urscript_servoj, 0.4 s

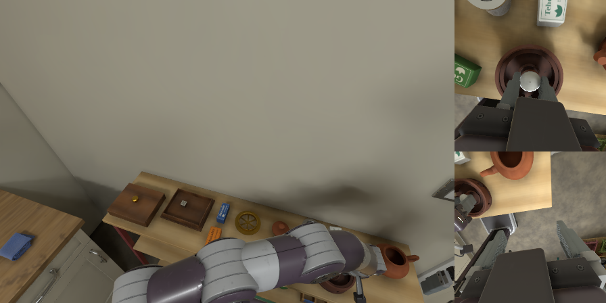R joints 49 26 11 106 0 36 -49, 314 -478 234, 0 1 -100, 0 -100 -1, 94. L joints -60 70 11 56 -18 38 73, 371 -270 67, 23 -1 -97, -2 -100 0, 36. Torso joints 838. Base. Camera 21 19 868, 69 21 -69, 29 -96 0
servoj([0.8481, 0.4619, 0.2006, 1.8492, 0.0000, 0.6351, -0.8484]) # right
rq_move(0) # right
servoj([-1.0533, 1.2198, 0.1858, 0.9739, -0.3226, 0.6627, 1.2773]) # left
rq_move(157) # left
set_torso([0.838])
set_base([0.000, 0.000, 0.0000])

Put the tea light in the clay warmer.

servoj([-1.0539, 1.2811, 0.1883, 0.9325, -0.3336, 0.6381, 1.2907]) # left
rq_move(184) # left
set_base([0.000, 0.000, 0.0002])
